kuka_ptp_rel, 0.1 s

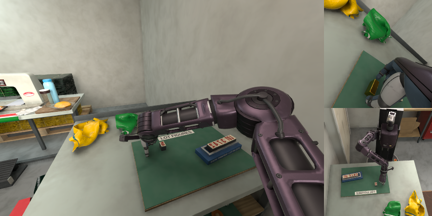R joints 120 22 -119 101 75 -63 87, 553 -27 38, 0 0 -100, 100 -6 0, 26, tips 13 12 104, 13 65 105, 5 37 62, -8 34 55, -18 33 50. Torso joints 449. Base. Camera 142 -18 405, 90 -16 -40, -18 -98 0

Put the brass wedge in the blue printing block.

GRIP(18.9)
SET_index({index_x 0.0, index_y -1.0, index_z 0.0})
